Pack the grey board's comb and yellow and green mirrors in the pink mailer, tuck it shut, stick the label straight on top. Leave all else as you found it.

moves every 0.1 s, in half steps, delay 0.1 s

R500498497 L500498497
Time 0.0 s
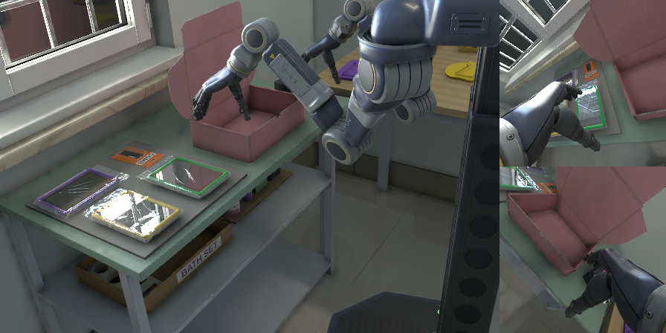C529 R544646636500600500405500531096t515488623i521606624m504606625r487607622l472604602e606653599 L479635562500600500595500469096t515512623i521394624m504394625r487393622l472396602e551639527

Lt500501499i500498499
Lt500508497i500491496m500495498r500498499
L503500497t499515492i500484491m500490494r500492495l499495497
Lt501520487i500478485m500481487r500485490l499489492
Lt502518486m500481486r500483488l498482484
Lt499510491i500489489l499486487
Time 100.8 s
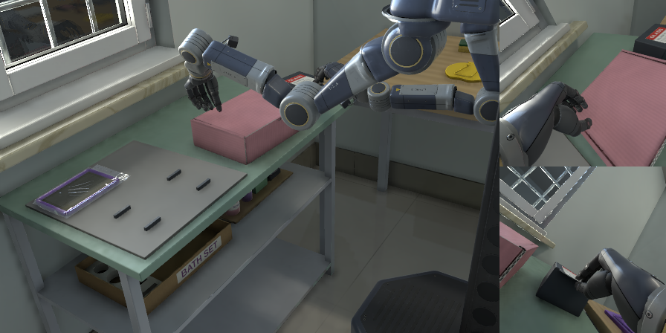C529 R545659664444554563464416540000t515537624i521550625m504552625r487549622l472549610e656654592 L470648606527596503543491410021t515471625i521436625m504435626r488435621l472433609e527626547

R499458504493502496500
R498450503493502493500
R497444505491500492500
R496436507490500491500t500505498i500500499m500498499r500499500
R494432508488500489500
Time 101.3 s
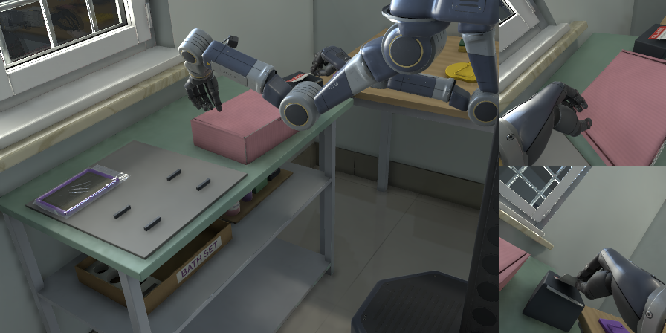C529 R544646666449562559459422547000t515538624i521549625m504552625r487547621l472549610e651656594 L470648606527596503543491410021t515471625i521436625m504435626r488435621l472433609e528626547

R488428504488498489500
R482428495486496488500
R466446472489492488500
R448468445494488491500
R438486431496486495500
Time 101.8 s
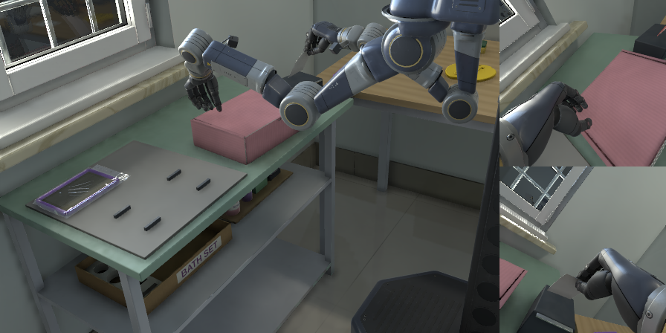C529 R536631660453573550449431552000t515538624i521549625m504551625r487546622l472549610e636657605 L470648606527596503543491410021t515471625i521436625m504435626r488435621l472433609e528626547

R435496425497486498500
R433500421498488499500
R431502420501490503500
R433504421504492508500e461492515
R434508422509494511500
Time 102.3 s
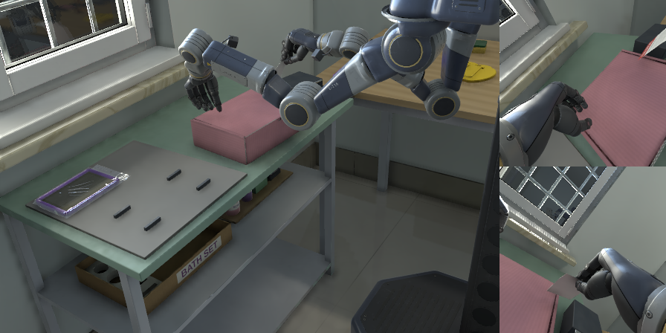C529 R517631639447572544445431547000t515538624i521549625m504551625r487546622l472549610e625655609 L470648606527596503543491410021t515471625i521436625m504435626r488435621l472433609e528626547

R434510422513498513500
R436510423513498516500
R447508433512498515500
R458508448508500513500
R473504465506500509500
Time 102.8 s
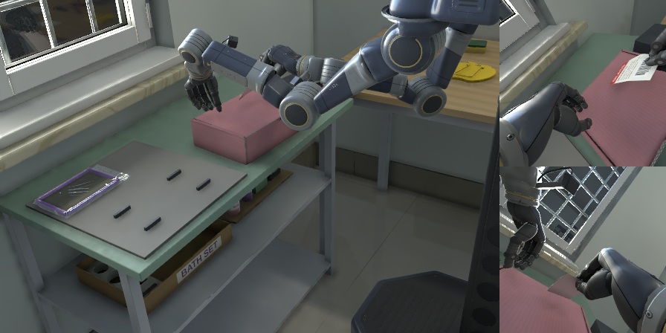C529 R501633620438560551454420538000t515538624i521549625m504551625r487546622l472549610e615652609 L470648606527596503543491410021t515471625i521436625m504435626r488435621l472433609e528626547

R484502477504500505500
R492500490
hold
hold
Rt501506498i500501499m500498498
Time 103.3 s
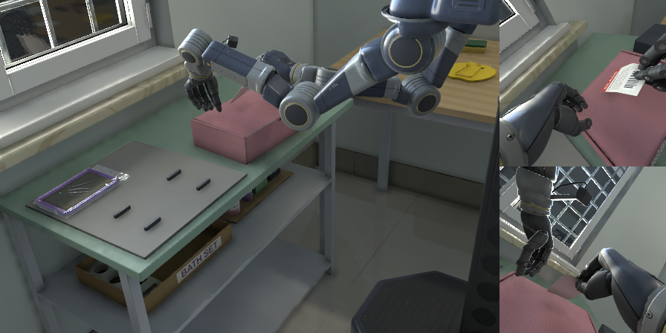C529 R498633617437558552455418536000t515538624i521549625m504551625r487546622l472549610e612651609 L470648606527596503543491410021t515471625i521436625m504435626r488435621l472433609e528626547

hold
hold
R504500501
hold
hold
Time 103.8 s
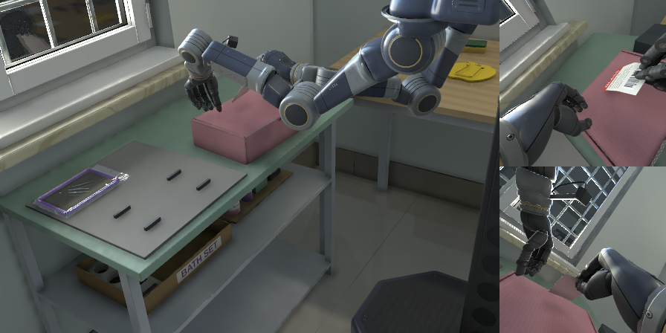C529 R498634617437558552455418537000t515538624i520549625m504551624r487546622l472549610e612651609 L470648606527596503543491410021t515471625i521436625m504435626r488435621l472433609e528626547

R503512499497500505500 L508498503
R504524501493500507500 L514498505
R504530501493500507500 L519500508
R506532499495500504500 L521498512
R508534496 L528500523500502500500
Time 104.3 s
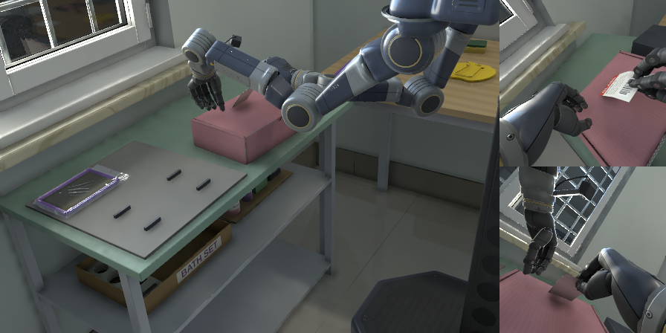C529 R498640617434557549459418540000t515538624i521549625m504551624r487546622l472549610e615652609 L473648608527596503543491410021t515471625i521436625m504435626r488435621l472433609e529628547

R511532491500502500500 L537502535
R515530488503502499500 L546506546
R515528488504500498500 L549508552
R514530490503500495500 L547508549
R511530491505500496500 L539512539
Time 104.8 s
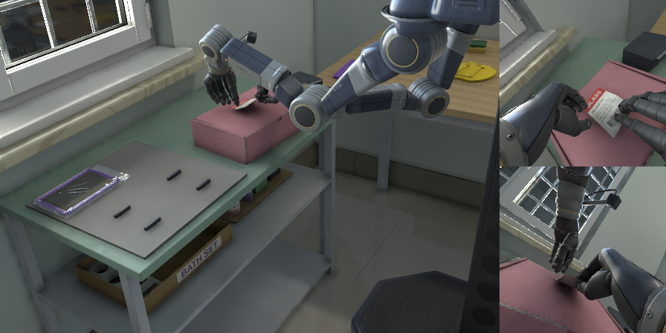C529 R502649615436557551458418539000t515538624i521549625m504551624r487546622l472549610e618654608 L484650620527596502542491410021t515471625i521436625m504435626r488435621l472433609e535630552

R507528493505500496500 L525518524
R506522494 L514522515
R505512496501500498500 L509524508
Rt501504499 L509524504
R501496498t500501500m500499500 L506514502
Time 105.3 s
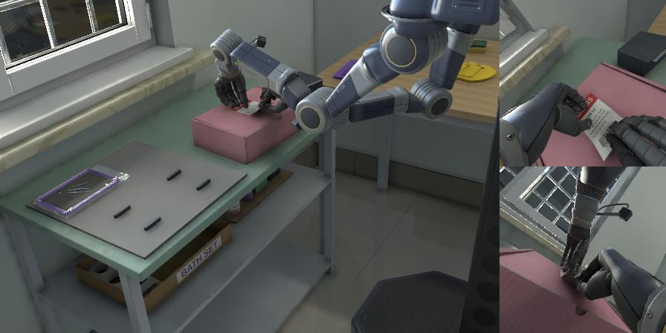C529 R503654614437557553456418537000t515538624i521549625m504551624r487547622l472549610e620654607 L488655624526596503542492410020t515471625i521436625m504437625r488436621l472433609e538632552

R500494500t500499500m500501500r500501500l500501500
R502492501t500498500i500503501m500503500r500502500l500503500
R503494499t500497500i500508502m500504500r500504500l500504500 Lr499498502
R503496499t500497499i500509502m500505500r500505500l500505500 Lm500497501r499497502
Rt500494500i500509500m500507501r500514501l500509500
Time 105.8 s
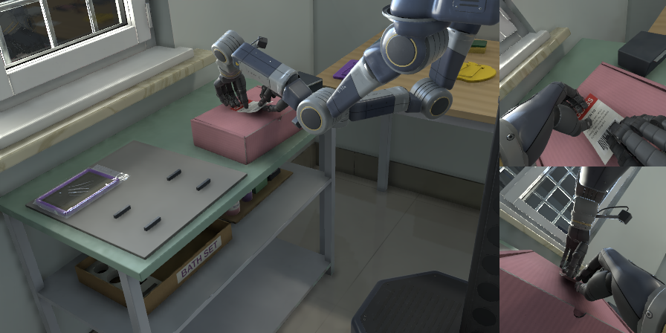C529 R503653613437557552456418537004t515534624i520551626m504555624r487550621l472553610e619654607 L488655625525597503542492410020t515471625i521436625m504437625r488437620l472433609e538632552

Rt500494500i500511501r500511500 Lr499496502
Rt500494501i501510500 Lm499496501
Ri501504499l500505500 Lm499496502r499495503
hold
Lr500494503
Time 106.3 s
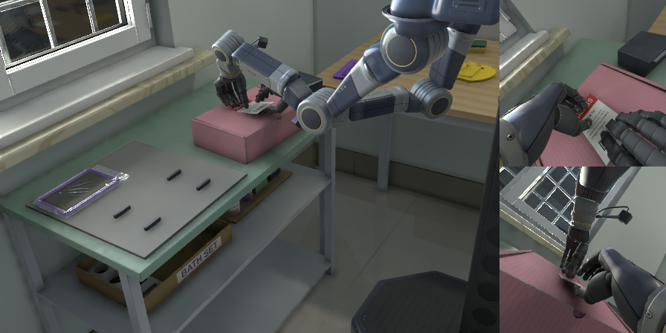C529 R503652614437557553456418537018t515527625i521561625m504560625r487561621l472562610e619654607 L488655625525597503542492410020t515471625i521436625m504436625r487437621l472433609e538632552

hold
Rt499500500 Lr500493502
Rt499503500 Lm500497501
Rt500506500
R508500496 Lr500493502
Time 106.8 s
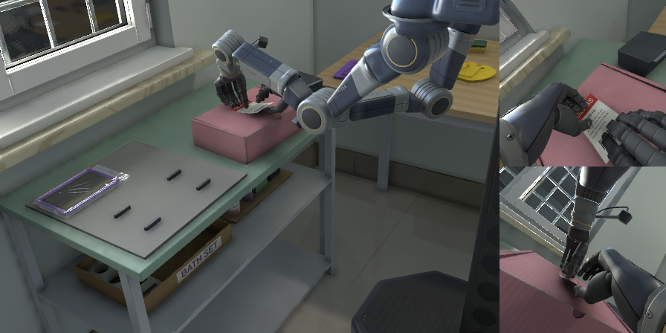C529 R503652613437557552456418537016t515529625i521560625m504560625r487561621l472563610e619654607 L488655624525597503542492410021t515471625i521436625m504435625r488436621l472433609e538632552

R521498483
R533498472 Lr500492503
R540498466 Lm500497502
R546502461501494498500
R550510452499484497500 Lr499492503
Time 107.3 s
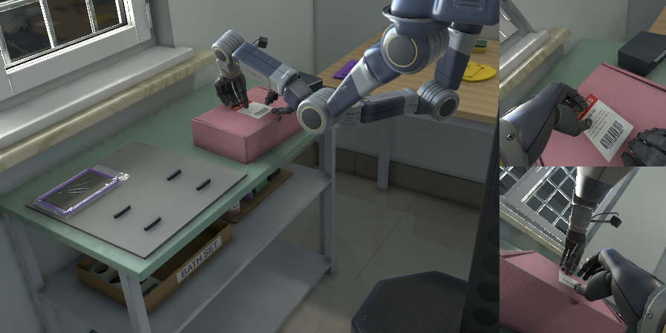C529 R512652605436558551455418536012t515533625i521560625m504560625r487561621l472563610e626656606 L488655624525597503542492410021t515471625i521436625m504435625r488436621l472433609e538632552

R546520449498476496500
R537528455496472495500 Lm500498501r499491502
R525536471496472495500
R508546491498472496500
R497552508498472496500 L507514497
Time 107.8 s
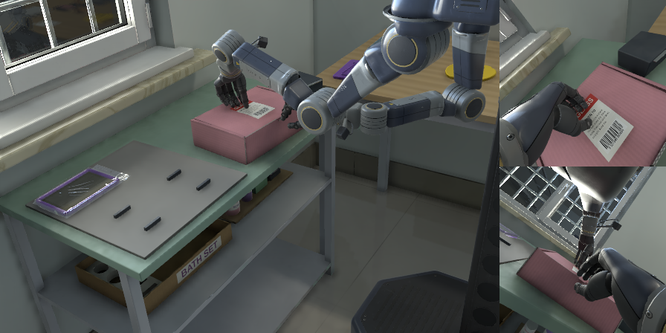C529 R520661595428561533444421525012t515533625i521560625m504560625r487561621l472563610e643657603 L488655624525597503542492410021t515471625i521436625m504435625r488436621l472433609e538632552

R492552512496472495500 L512514493
R494540508496476495500 L517514490m500499501r499491503
R499520504 L522514486498502496500
L530516481
L535518477m500501499r500498502
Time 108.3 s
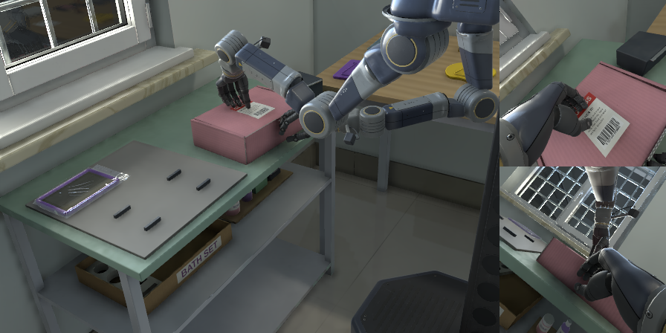C529 R518670597426564520438423517012t515533625i521560625m504560625r487561621l472563610e649656601 L490654622524597504542494410021t515471625i521436625m504434626r487428623l472433609e540635550

L538518472m500502499r500501501
L541520468r500503500
L543520464r500505500
L546520461r500507500
L546520461r501508500
